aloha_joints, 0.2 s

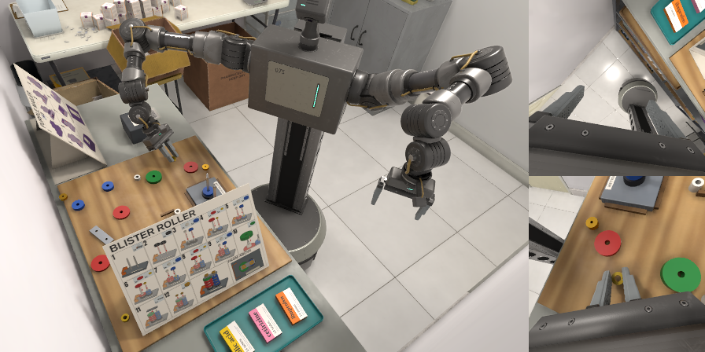R joints 103 82 -127 117 -46 19 -142, 364 -388 44, 4 57 -82, 100 -8 0, 20. L joints -29 140 32 103 -69 38 137, 479 414 315, 0 0 -100, 0 -100 0, 110. Torso joints 735. Base. Camera 1188 245 1090, -63 -19 -75, -37 92 8
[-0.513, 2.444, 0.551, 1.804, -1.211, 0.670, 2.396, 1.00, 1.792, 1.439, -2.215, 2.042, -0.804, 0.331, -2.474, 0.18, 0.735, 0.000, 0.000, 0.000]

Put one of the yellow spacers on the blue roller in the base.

[-0.516, 2.445, 0.550, 1.800, -1.210, 0.671, 2.393, 1.00, 1.835, 1.391, -2.154, 2.111, -0.836, 0.318, -2.338, 0.00, 0.735, 0.000, 0.000, 0.000]
